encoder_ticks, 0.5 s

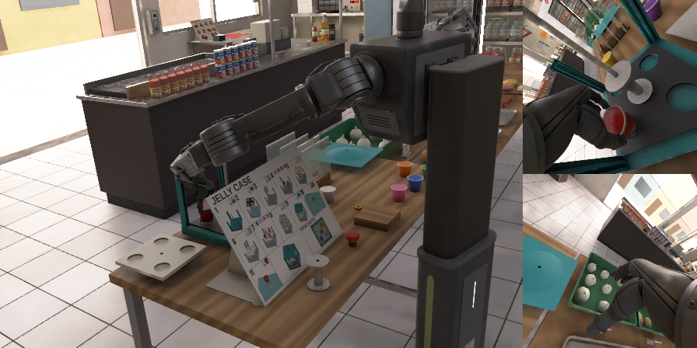R joints -66 115 38 55 135 -38 -29, 572 -581 293, -1 0 -100, 100 0 -1, 81, tips 13 -10 103, 18 89 104, 3 90 105, -11 90 102, -24 88 86. L joints 54 55 -80 67 116 -40 -79, 555 336 88, 15 8 -99, -43 90 1, 30, tips 13 -9 105, 13 -67 105, 5 -38 53, -9 -35 48, -18 -35 43. Torso joints 849. Base. Camera -721 1066 763, 74 -56 -37, -62 -78 -8
1298,3361,2477,2674,3580,1613,1715,81,13,-10,103,18,89,104,3,90,105,-11,90,102,-24,88,86,2666,2672,1141,2806,3367,1594,1144,30,13,-9,105,13,-67,105,5,-38,53,-9,-35,48,-18,-35,43,849,0,0,2048

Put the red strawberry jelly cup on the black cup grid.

1298,3361,2477,2675,3580,1613,1715,81,13,-10,103,18,89,104,3,90,105,-11,90,102,-24,88,86,2656,2663,1145,2795,3370,1599,1134,15,13,-18,104,14,-57,105,5,-38,52,-9,-35,48,-18,-35,43,849,0,0,2048
